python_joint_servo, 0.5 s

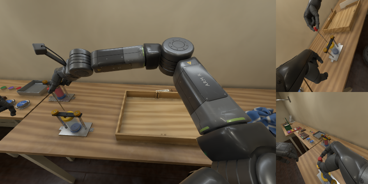R joints 107 17 -99 89 -111 39 -75, 550 126 301, 1 71 -70, 100 -1 0, 4, tips 15 33 124, 16 59 125, 7 45 63, -10 43 56, -22 41 51. L joints 82 52 -61 72 105 -84 -46, 537 312 236, 0 -1 -100, -41 91 -1, 22, tips 15 -21 124, 15 -73 125, 6 -43 74, -10 -40 66, -22 -40 59. Torso joints 374. Base. Head -27 39. Camera 71 -35 577, 68 -35 -64, -46 -89 0
right.servo_j([1.860, 0.302, -1.732, 1.549, -1.935, 0.684, -1.307])
right.gripper.move(0.004)
right.move_thumb(0.015, 0.033, 0.124)
right.move_index(0.016, 0.059, 0.125)
right.move_middle(0.007, 0.045, 0.063)
right.move_ring(-0.010, 0.043, 0.056)
right.move_little(-0.022, 0.041, 0.051)
left.servo_j([1.429, 0.914, -1.062, 1.255, 1.839, -1.469, -0.811])
left.gripper.move(0.022)
left.move_thumb(0.015, -0.021, 0.124)
left.move_index(0.015, -0.073, 0.125)
left.move_middle(0.006, -0.043, 0.074)
left.move_ring(-0.010, -0.040, 0.066)
left.move_little(-0.022, -0.040, 0.059)
torso.move(0.374)
base.move(0.000, 0.000, 0.000)
head.move(-0.474, 0.687)

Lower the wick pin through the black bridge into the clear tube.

right.servo_j([1.848, 0.291, -1.763, 1.551, -1.975, 0.659, -1.266])
right.gripper.move(0.000)
right.move_thumb(0.016, 0.047, 0.119)
right.move_index(0.018, 0.046, 0.121)
right.move_middle(0.006, 0.045, 0.063)
right.move_ring(-0.010, 0.044, 0.056)
right.move_little(-0.021, 0.041, 0.051)
left.servo_j([1.428, 0.915, -1.062, 1.255, 1.839, -1.469, -0.813])
left.move_middle(0.006, -0.044, 0.073)
base.move(0.000, 0.000, 0.001)
head.move(-0.471, 0.687)
